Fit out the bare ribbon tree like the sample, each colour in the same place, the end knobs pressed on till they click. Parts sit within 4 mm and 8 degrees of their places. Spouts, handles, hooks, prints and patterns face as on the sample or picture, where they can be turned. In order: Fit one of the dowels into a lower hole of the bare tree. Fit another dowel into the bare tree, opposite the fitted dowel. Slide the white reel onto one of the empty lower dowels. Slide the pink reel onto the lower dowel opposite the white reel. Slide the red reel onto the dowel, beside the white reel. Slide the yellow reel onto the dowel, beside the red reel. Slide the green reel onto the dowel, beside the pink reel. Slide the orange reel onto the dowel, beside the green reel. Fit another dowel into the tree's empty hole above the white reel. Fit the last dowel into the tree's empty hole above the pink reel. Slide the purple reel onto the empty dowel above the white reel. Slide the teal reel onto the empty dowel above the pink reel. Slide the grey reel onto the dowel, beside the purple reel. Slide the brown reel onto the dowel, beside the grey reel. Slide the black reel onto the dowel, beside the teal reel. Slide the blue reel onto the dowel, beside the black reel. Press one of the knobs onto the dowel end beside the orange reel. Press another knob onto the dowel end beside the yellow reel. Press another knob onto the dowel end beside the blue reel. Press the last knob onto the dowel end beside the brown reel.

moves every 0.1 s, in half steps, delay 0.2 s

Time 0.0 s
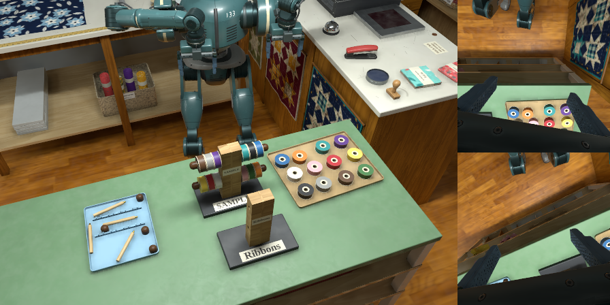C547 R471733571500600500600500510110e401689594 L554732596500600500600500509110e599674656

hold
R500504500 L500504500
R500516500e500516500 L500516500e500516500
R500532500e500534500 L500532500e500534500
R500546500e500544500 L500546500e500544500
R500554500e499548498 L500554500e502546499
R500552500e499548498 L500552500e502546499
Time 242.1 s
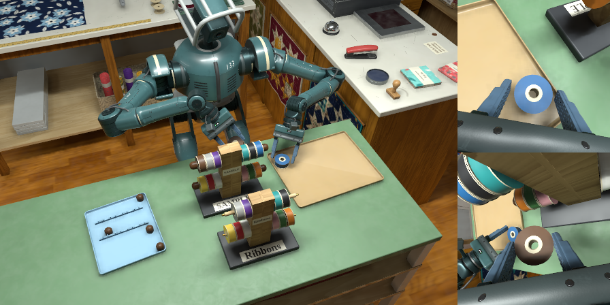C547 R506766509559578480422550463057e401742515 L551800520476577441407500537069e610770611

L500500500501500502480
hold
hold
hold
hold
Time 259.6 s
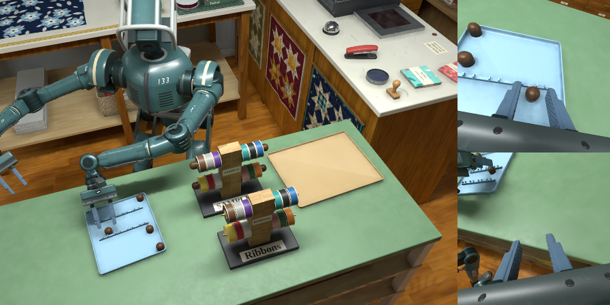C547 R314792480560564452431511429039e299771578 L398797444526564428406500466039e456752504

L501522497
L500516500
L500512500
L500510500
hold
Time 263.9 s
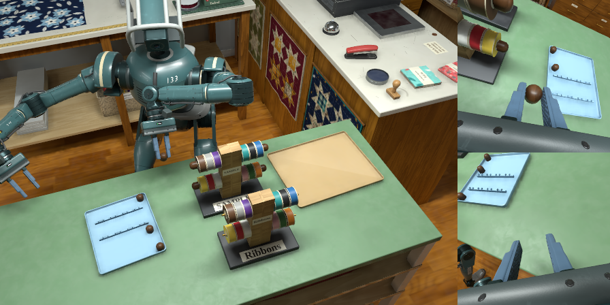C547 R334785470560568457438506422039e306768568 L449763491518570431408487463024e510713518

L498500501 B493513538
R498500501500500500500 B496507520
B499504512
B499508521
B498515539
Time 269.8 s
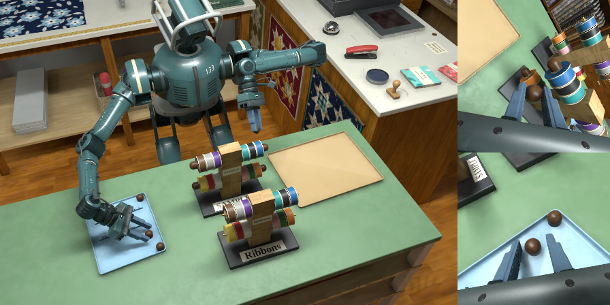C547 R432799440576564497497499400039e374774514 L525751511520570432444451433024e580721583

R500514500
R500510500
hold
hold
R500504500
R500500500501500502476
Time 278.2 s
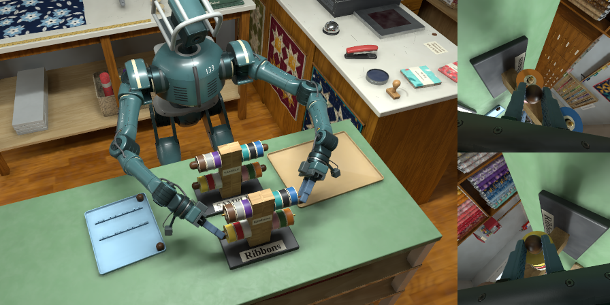C547 R494779423579550464479577560025e408765504 L557775451458550424520423439024e578755568

L490520476
L485510486
L483504491500500500500
L483500494
L485500497
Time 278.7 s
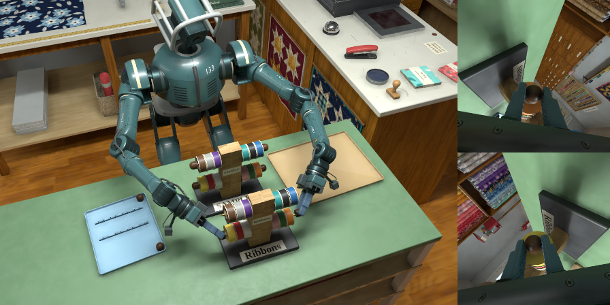C547 R494779423579550464479577560025e408765504 L554781444458551425518423438024e570757560

L485498497
hold
hold
hold
R503500501 L496500500500502500500
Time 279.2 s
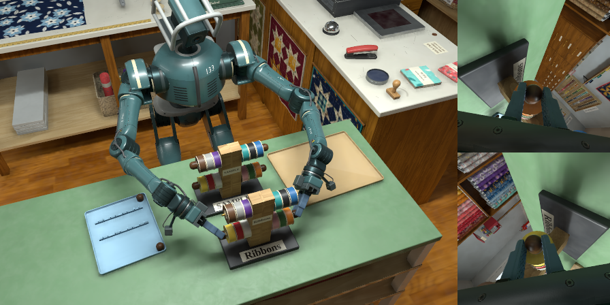C547 R494779423579550464479577560025e408765504 L552781443458551425518423438024e569757560

R504500502500498500500 L493500500
R507500505 L489500497
R512500505501498497500 L486500496499504503500
R516500507501496497500 L485500497
R517500509 L482500497
R517498509 L480500498
hold
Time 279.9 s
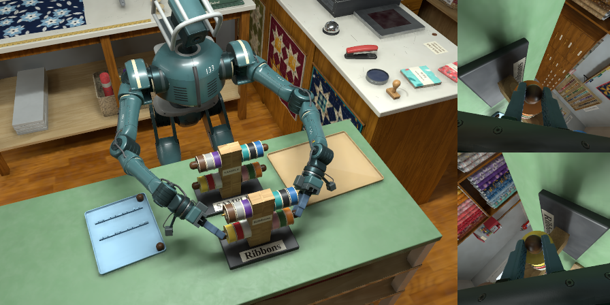C547 R494779423579550464479577560025e409765504 L552781443457550425518423438024e569757559

R518498511 L479500496
R518498511501496497500
L479498496499506503500
hold
hold
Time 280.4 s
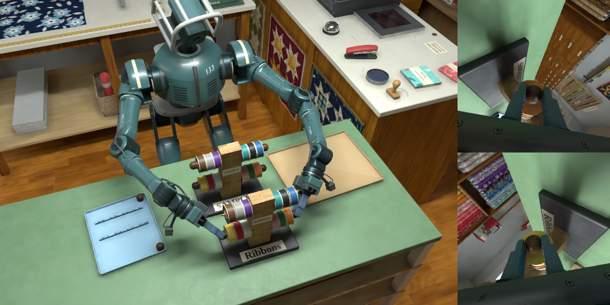C547 R494779423579550464479577560025e409765504 L552781443458550425519423438024e569757559

hold
R517498509 L483500498
R514498508 L486500499500502500500
R510498506500498500500 L488500500
R507498505 L493500500500502500500
R504498502 L497500499500500500500
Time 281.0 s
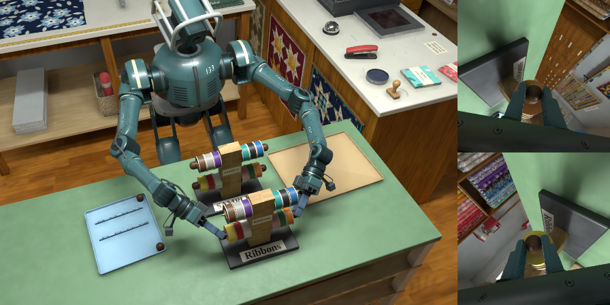C547 R494779423579550464479577560025e409765504 L552781443458550425518423438024e569757559

R500500500500500500500 L500500500
R498500501 L501500502
R497500499 L503500501
hold
R495500499 L503500501
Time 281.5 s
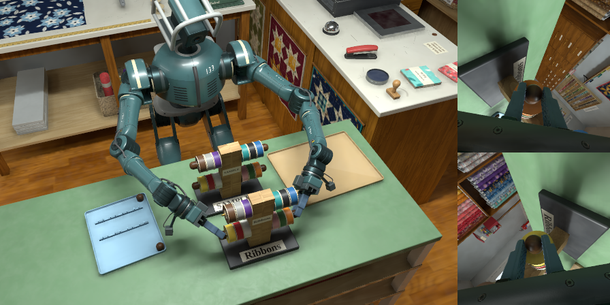C547 R494779423579550464479577560025e409765504 L552781443458550425518423438024e569757559

hold
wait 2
R497500499
L497498499
R498500501 L495498499
R498500501500500500514
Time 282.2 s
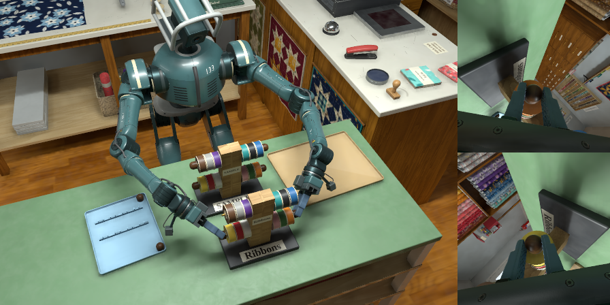C547 R494779423579550464479577560025e409765504 L552781443458550425518423438024e569757559

L497500499
R500500500
hold
R500498500
R494496501
R487496501
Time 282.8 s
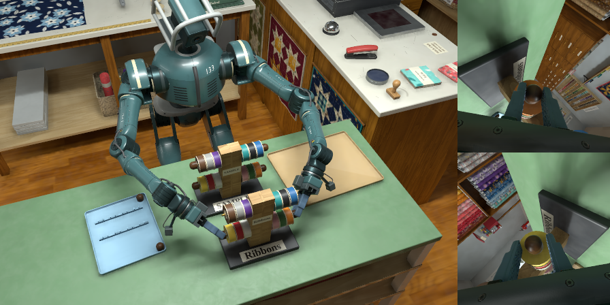C547 R494779423579550464479577560039e409765504 L552781443458550425518423438024e569757559

R474496503498498501500
R468498509498496504461
R472506523494490506500
R486518536490484510500
R499530547486478513500
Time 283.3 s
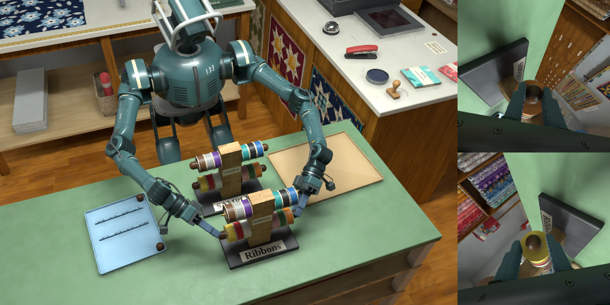C547 R489778424579550465477577559034e404766504 L552781443458550425518423438024e569757559

R511536554483474515500
R517540550481472516500
R525536539482472517500
R534534522482472517500
R539532507484472516500
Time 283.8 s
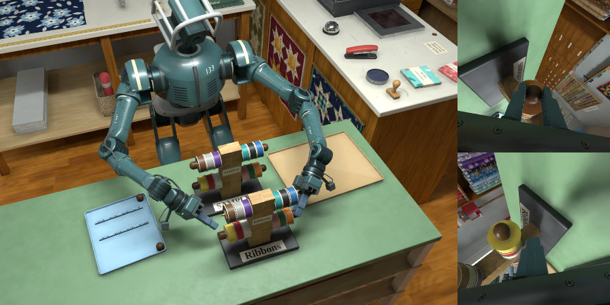C547 R490787437579556475455580539000e398771505 L552781443458550425518423438024e569757559

R540530497485474514500
R536528495486478513500
R526528494490486510500
R515528498493492508500
R506528499497496506500
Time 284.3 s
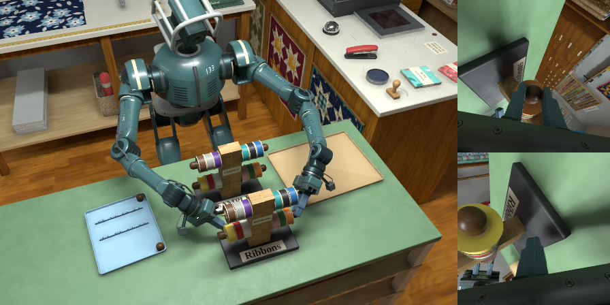C547 R500795439576564484438577516000e412769504 L552781443458550425518423438024e569757559

R503526498500500504500
R504526500
R504534500500500504500
R504540500501500506500
R504542500
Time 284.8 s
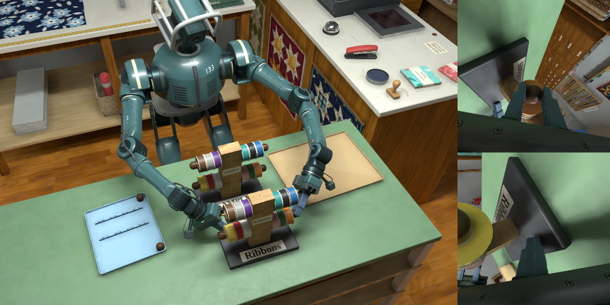C547 R501799438574566485436576513000e414769505 L552781443458551424518423439024e569757559

R504544500
hold
hold
L498508497
L498514497
R506544499 L498520497
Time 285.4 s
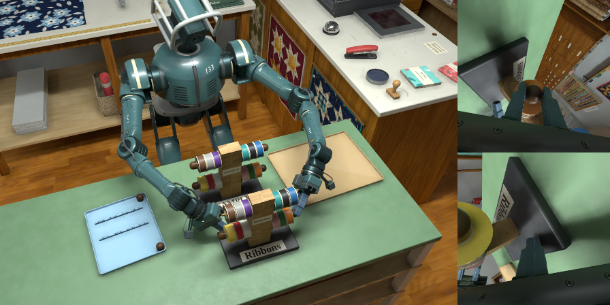C547 R501799438574566485436575512000e415769505 L552781443458551424518423439024e569757559

L498524497
L503522498
L509518499
L517518502
L524516505
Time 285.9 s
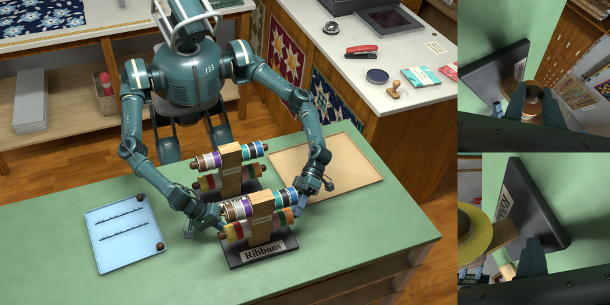C547 R501799438574566485436575512000e415769505 L552782443458549424520423440024e569759560

L532516507
L535516508
hold
L512514500
hold
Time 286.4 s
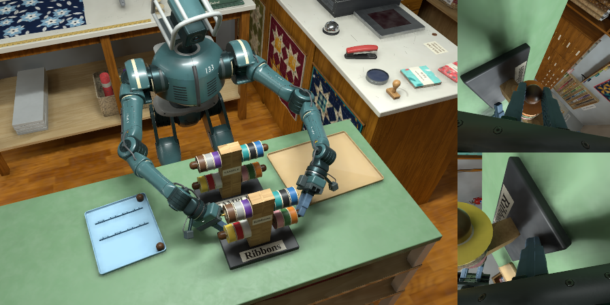C547 R501799438574566485436575512000e415769505 L556783445457549424520423440024e570759561

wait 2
L507508496
L506504494
L499502491
L491500489
L484500488
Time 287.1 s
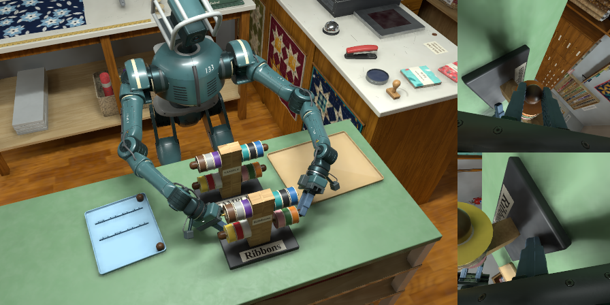C547 R501799438574566485436575512000e415769505 L556782445457550424519423439024e570759560

L481502488
L484502488
L490504490
L496504493
hold
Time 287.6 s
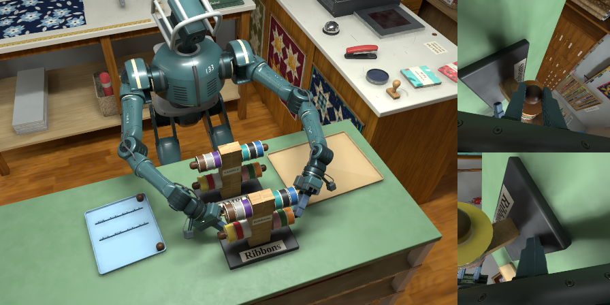C547 R501799438574566485435575512000e415769505 L552781443458551425518423438024e568758559

hold
L498508497
L498514497502500503500
L497522499503500505500
L498526501505500504500
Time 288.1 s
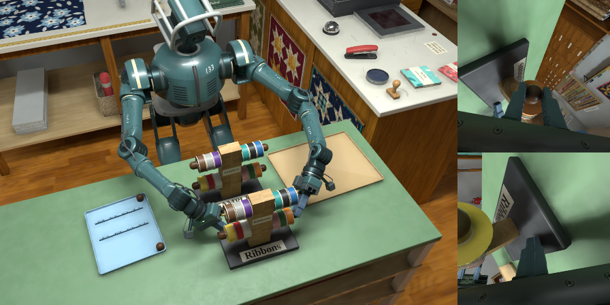C547 R501799438574566485435575512000e415769505 L552782443458550425519423439024e569758559

L498528501
L503528501504500500500
L510528501506500499500
L518528503507498496500
L524526505
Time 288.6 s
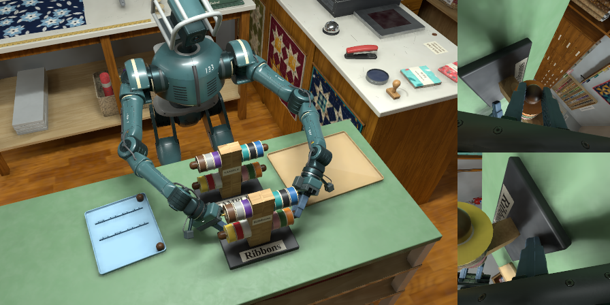C547 R501799438574566485436575512000e415769505 L552783444457548424522424439024e569759560

L528526505506496494500
L531526505
R503544498
hold
hold
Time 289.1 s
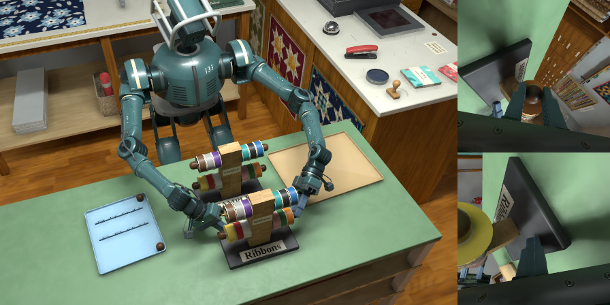C547 R501799438574565485436576512000e415769505 L554783444459549423522424439024e570759561

L501508495
hold
L504506495
L503500494500502500500
L502494492
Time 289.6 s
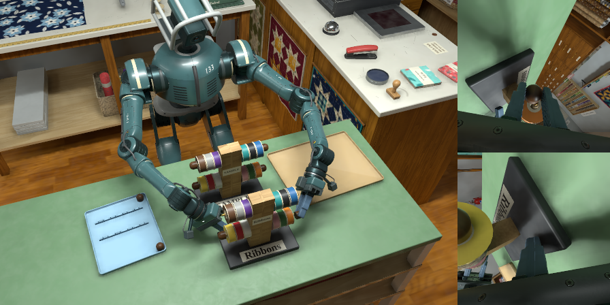C547 R501799438574566485436575512000e415769505 L556785445460552424521425438024e571759561

L498490489499504498500
L498488489499506498500
L493494488498506501500
L490502490
L488506491501502502500
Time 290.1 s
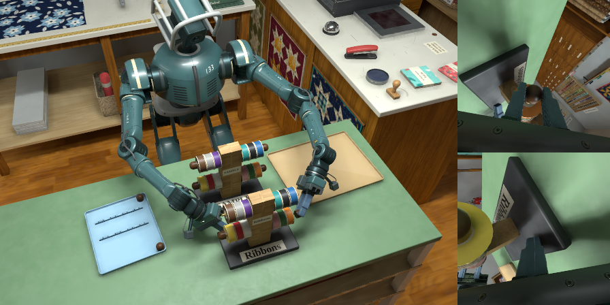C547 R501799438574566485436575512000e415769505 L555781443457551425518424438024e568758558

L483504491
L477502488501504502500
L474502487
L474502487
L472502488499506503500
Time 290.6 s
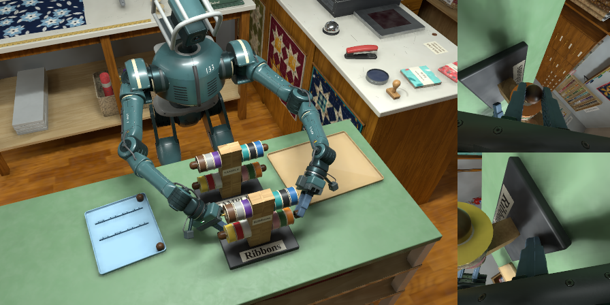C547 R501799438574566485435575512000e415769505 L554781443458551425518424438024e567757558

hold
hold
L473502490500504504500
L474500492
L477500492499504503500
L482500492
